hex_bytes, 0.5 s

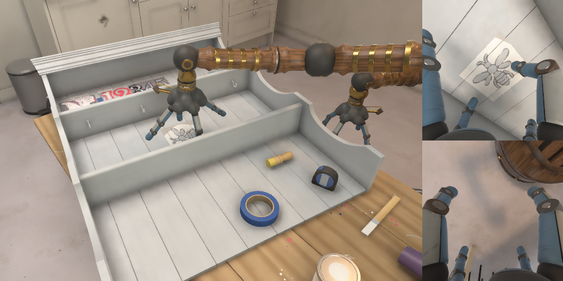R 594 943 1157, 0 100 0, -78 0 -62, 195, tips 0 -110 179, 109 0 179, 0 109 179, -109 0 179. L -85 735 949, -3 100 6, -47 -7 88, 115, tips 0 68 179, 146 0 158, 0 -67 179, -146 0 158. Camera 1489, 0 64 77, 100 0 0

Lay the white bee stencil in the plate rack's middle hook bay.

80080080080080080000080080080080080080080080080080080080081D90830E800800800683800800800800800800800800800800800800
